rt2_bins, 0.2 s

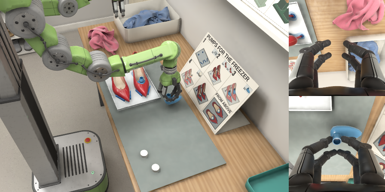R 588 -202 94, 2 -14 -99, 99 13 0, 17, tips 18 -16 147, 18 17 147, -18 7 143, -18 -7 143. L 462 336 260, 0 0 -100, 4 100 0, 29, tips 18 22 147, 18 -22 147, -18 -22 147, -18 22 146. Base. Camera 237 -1043 1041, 18 67 -72, 97 -26 0

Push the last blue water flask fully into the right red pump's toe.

0 128 128 128 128 128 128 252 128 130 127 128 126 126 128 125 127 128 131 127 128 128 128 128 128 128 196 128 128 128 128 128 128 128 128 128 128 128 128 128 128 128
